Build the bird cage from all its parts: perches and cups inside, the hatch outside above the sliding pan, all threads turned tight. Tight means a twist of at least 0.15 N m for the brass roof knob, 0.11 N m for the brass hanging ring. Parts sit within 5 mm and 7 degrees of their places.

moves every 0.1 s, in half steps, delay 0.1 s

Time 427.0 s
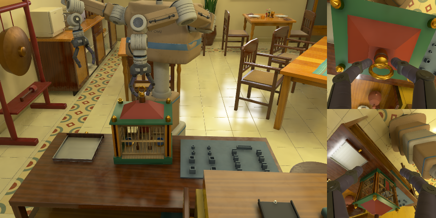C528 R391623624518597483569500572069t500457646i500542647e363543687 L474631540500600500595500530034t500526646i500475647e523546561

L504498502500394500500t500495500i500505500
L504496502500412500500e496508500
L506498501500436500500t500495500i500505500
L506498501500464500500t500495500i500505500
Lt500495500i500505500
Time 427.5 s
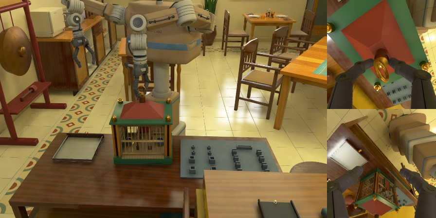C528 R391623624518597483569500572069t500457646i500542647e363543687 L474631540501600500546499589024t500520646i500480647e523547560

Lt500501500i500505500
Lt500498499i500504499
L504498502498504501500t500492497i500511496
L504498502498522501500t500485494i500520491
L504498502500546500500t500479491i500528485
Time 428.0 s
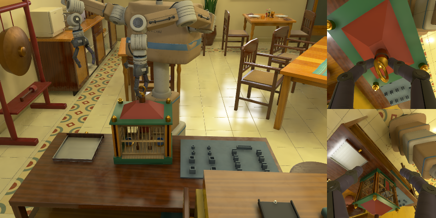C528 R391623624518597483569500572069t500457646i500542647e363543687 L474631540500600500547500588019t500518646i500483647e523547560

L504496502500572500500i500528486
L504496502500588500500i500528486
L504496502500596500500e491480513
L504496502501600502500
L504496502501598502500
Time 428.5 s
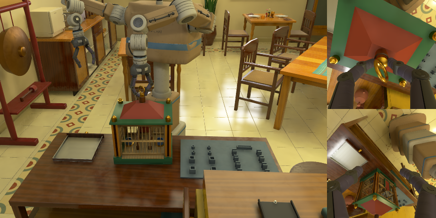C528 R391623624518597483569500572069t500457646i500542647e363543687 L474631540500600500594500533017t500517645i500484646e523544562

L504496502500600500500
L503496505500600500500e492498505
L503496505500600500500e494504502
L505496504500598500500e491506501
L505496504500600500500
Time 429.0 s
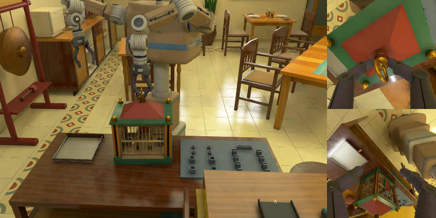C528 R391623624518597483569500572069t500457646i500542647e363543687 L474631540500600500583500444017t500517645i500484646e522541563

L505496504500600500500e492502503
L505496504500596500500e493508500
L505496504500572500500
L505496504500546500500
L505496504500534500500
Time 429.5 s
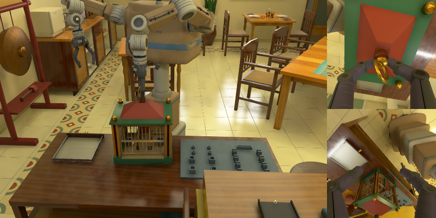C528 R391623624518597483569500572069t500457646i500542647e363543688 L474631540500600500519500402017t500517645i500484646e522541563

L505496504500530500500e494508499
L507496503500530500500
L507496503500530500500
L507496503500528500500
L507496503500528500500e494510499
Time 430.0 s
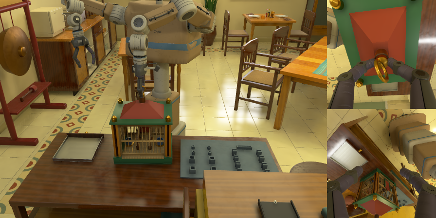C528 R391623624518597483569500572069t500457646i500542647e363543688 L474631540500600500489500401017t500517646i500484646e522540563

L507496503500530500500
L507496503500530500500
L507496503500530500500
L507496503500528500500
L507496503500522500500e493508500
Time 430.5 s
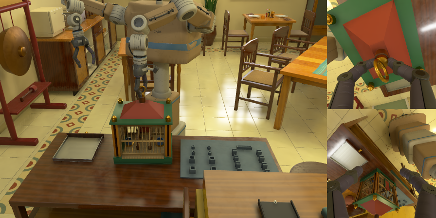C528 R391623624518597483569500572069t500457646i500542647e363543688 L474631540500600500462500408017t500517646i500484646e523540563

L507496503500514500500
L507496503500510500500
L504498502500500500500
hold
hold
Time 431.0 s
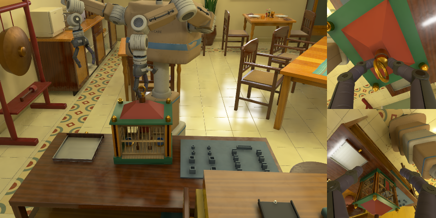C528 R391623624518597483569500572069t500457646i500542647e363543687 L474631540500600500454500411017t500517646i500484646e523541563

hold
hold
L506496501500504500500
L506496501500508500500
L505498504500508500500
L505498504500508500500
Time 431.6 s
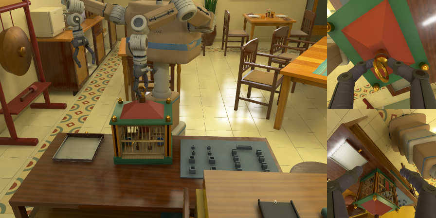C528 R391623624518597483569500572069t500457646i500542647e363543687 L474631540500600500452500412017t500517646i500484646e522541563

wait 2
L504496502500502500500t500485494i500522491
Lt500495498i500508497
Lt500501500i500499500
Lt500503500i500497500
L506498501t500504500i500495500
Lt500514500i500485500
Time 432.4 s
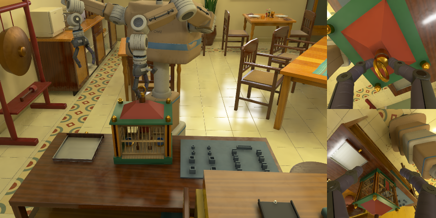C528 R391623624518597483569500572069t500457646i500542647e363543687 L474631540501600500449500414022t500520646i500481647e522541563

Li500487500
L504498502t500508500i500491500
Li500497500
hold
hold
hold
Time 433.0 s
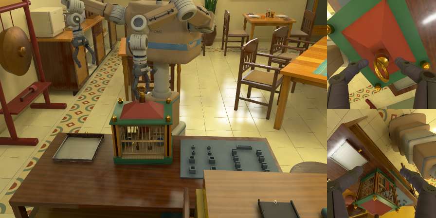C528 R391623624518597483569500572069t500457646i500542647e363543687 L474631540501600500449500414048t500533646i500468647e522541563

R488518503501502509500t500512500i500488500 L504472502
R468544506499506517500 L506442501t500506500i500494500
R453564508499508524500t500512500i500488500 L508418502t500511500i500489500
R445576511499510529500t500505499i500493499e490544476 L516412507
R444580509500510531500t500515496i500479494e489548471 L547442515t500505500
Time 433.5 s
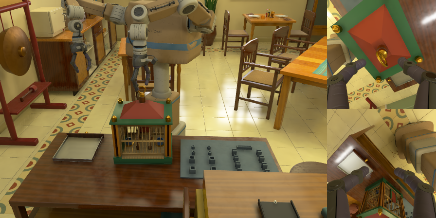C528 R382634625505598483571509569044t500470646i500531647e362546686 L475618540500600499449500414063t500541646i500461647e523535566

R446576508499510532500t500505499i500493499e492546469 L578480522
R460558504500506526500t500498501i500503501e495542473 L576500519503500501500
R472542504500504519500t500493502 L556504514
R484522505499504510500 L530504510
R493506504499502506500
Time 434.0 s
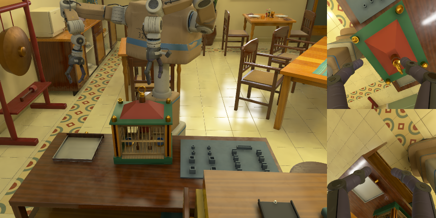C528 R370651626482597484572524565037t500472646i500526646e360557680 L490614544500600500449500414069t500543646i500458647e540528563

hold
R504496502
hold
L506498501
hold
